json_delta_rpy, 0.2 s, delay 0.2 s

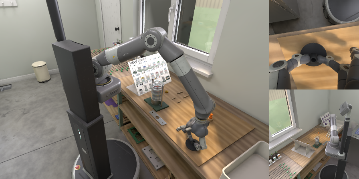R 204 -602 30, 0 0 -100, 51 86 0, 17, tips 0 -24 157, 30 114 165, 0 17 159, -30 114 165. Base. Camera -479 -742 780, 64 55 -53, 65 -76 0

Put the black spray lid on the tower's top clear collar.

{"arm": {"position": {"x": 0.0, "y": -0.4, "z": 3.5}, "grip": 0.02, "index": {"index_x": 0.0, "index_y": -4.4, "index_z": 3.3}, "middle": {"middle_x": 0.0, "middle_y": -1.2, "middle_z": -1.0}, "ring": {"ring_x": 0.0, "ring_y": -4.2, "ring_z": 3.2}}}
